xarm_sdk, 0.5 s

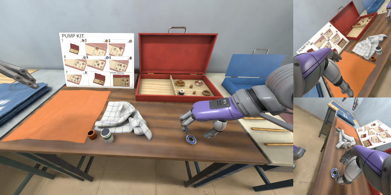R 383 -148 864, 0 0 -100, 33 94 0, 46, tips 15 17 124, 24 78 125, 6 78 125, -10 40 66. L 378 370 994, 0 0 -100, -91 42 0, 96, tips 15 12 123, 21 -106 124, 4 -106 125, -13 -107 122. Base. Head 3 41. Camera 212 4 1153, 75 4 -66, 5 -100 0
right.set_servo_cartesian([383.5, -147.6, 863.5, -179.9, 0.1, 160.5])
right.set_gripper_position(405)
right.move_thumb(14.9, 16.8, 124.3)
right.move_index(24.0, 77.6, 125.0)
right.move_middle(6.2, 77.7, 125.1)
right.move_ring(-9.8, 40.2, 65.8)
left.set_servo_cartesian([377.8, 369.5, 994.2, -179.9, -0.1, -114.8])
left.set_gripper_position(850)
left.move_thumb(15.1, 12.0, 123.1)
left.move_index(21.1, -105.7, 124.2)
left.move_middle(4.0, -106.2, 125.3)
left.move_ring(-12.5, -106.9, 121.5)
base.move(0.0, 0.0, 0.0)
head.move(3.0, 41.3)

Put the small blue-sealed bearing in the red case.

right.set_servo_cartesian([382.4, -145.1, 822.7, -179.9, 0.0, 160.4])
right.set_gripper_position(403)
right.move_thumb(15.0, 16.6, 124.3)
right.move_index(24.0, 77.6, 124.9)
right.move_ring(-9.8, 40.2, 65.9)
left.set_servo_cartesian([378.0, 369.3, 994.4, -179.9, 0.0, -114.8])
